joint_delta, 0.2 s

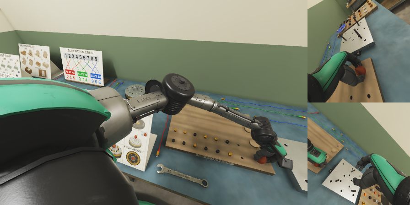R joints 70 47 -40 75 73 -81 -12, 602 -301 307, 1 0 -100, 87 50 1, 31, tips 15 23 124, 24 70 125, 6 70 125, -10 40 66, -21 39 60. L joints 81 2 -109 59 78 -32 18, 544 -133 40, 1 0 -100, -65 76 -1, 26, tips 15 -25 124, 24 -66 125, 6 -67 125, -10 -40 60, -21 -40 54. Torso joints 372. Base. Head 43 40. Camera 72 58 558, 54 52 -66, 69 -73 -2

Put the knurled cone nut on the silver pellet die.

R500500500500500500500501t500500499r500500500l500500500 L500497501497501499499485t501486497i499506499m500506498r500499497l500499498 B500500500
